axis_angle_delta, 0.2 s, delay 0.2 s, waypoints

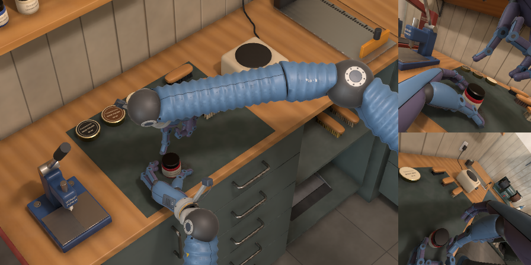R 819 146 135, 0 2 -100, 13 -99 -2, 73, tips 15 0 143, 24 88 142, 6 89 142, -9 32 66. L 814 161 29, 67 -66 -35, -73 -67 -12, 80, tips 15 6 142, 24 -89 143, 7 -88 142, -9 -34 63. Camera -108 805 1449, 52 -41 -75, -64 -77 -2

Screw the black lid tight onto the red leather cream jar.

right position: -1.7 -3.5 3.0; rotation: -0.09 0.30 -0.95 0.7; gripper: 7.7; thumb: 0.0 -0.4 -0.1; index: 0.0 -0.1 0.0; middle: 0.0 -0.1 0.0; ring: 0.0 -0.1 0.3
left position: -3.9 4.5 3.4; rotation: 0.38 0.38 -0.84 0.7; gripper: 9.4; thumb: 0.0 0.8 -0.1; index: 0.0 -0.6 -0.1; middle: 0.0 -0.7 0.0; ring: 0.0 0.2 0.6
